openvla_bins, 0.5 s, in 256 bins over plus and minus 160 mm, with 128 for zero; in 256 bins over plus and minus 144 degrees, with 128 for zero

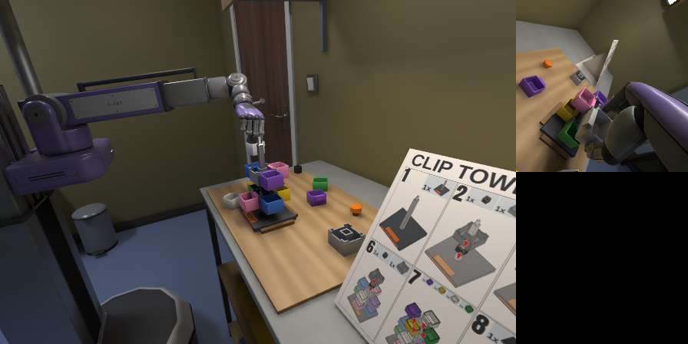R -7 -87 784, 2 100 9, 42 7 -91, 25, tips 15 14 122, 15 75 123, 7 32 70, -8 28 65, -17 31 57. Base. Camera 395, -10 -94 -34

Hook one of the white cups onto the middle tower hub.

103 174 56 129 129 127 27 128 128 128 128 128 128 128 128 128 128 128 128 128 128 128 128 128 128
